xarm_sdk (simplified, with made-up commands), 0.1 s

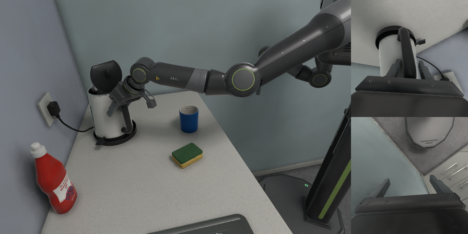R 325 -234 -15, 0 0 -100, 0 100 0, 110. L 770 492 150, 64 10 -77, 11 97 21, 50. Camera 285 968 514, 38 -75 -54, -90 -42 -6
right.set_servo_cartesian([325.0, -234.1, -15.3, -179.9, -0.1, -180.0])
right.set_gripper_position(850)
left.set_servo_cartesian([770.3, 492.3, 150.0, 164.3, 37.4, 163.7])
left.set_gripper_position(383)

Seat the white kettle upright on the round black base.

right.set_servo_cartesian([325.0, -234.3, -15.3, -179.9, -0.1, -180.0])
left.set_servo_cartesian([764.7, 488.6, 166.5, 163.1, 35.0, 162.5])
